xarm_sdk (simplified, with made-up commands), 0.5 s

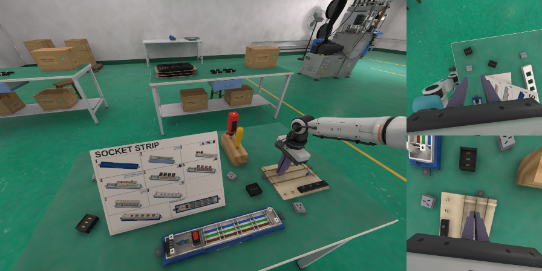R 496 -469 838, 0 0 -100, 100 1 0, 5. L 349 340 1107, 0 0 -100, 100 1 0, 40. Base. Camera 154 -21 1388, 77 -19 -61, -24 -97 0
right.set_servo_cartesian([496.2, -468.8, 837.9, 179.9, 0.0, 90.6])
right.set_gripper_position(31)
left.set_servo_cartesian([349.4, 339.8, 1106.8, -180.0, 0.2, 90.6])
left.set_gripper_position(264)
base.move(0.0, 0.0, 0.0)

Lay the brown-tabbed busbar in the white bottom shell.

right.set_servo_cartesian([487.2, -451.5, 895.5, 179.9, 0.0, 90.6])
right.set_gripper_position(0)
left.set_servo_cartesian([349.3, 339.9, 1106.7, -180.0, 0.2, 90.6])
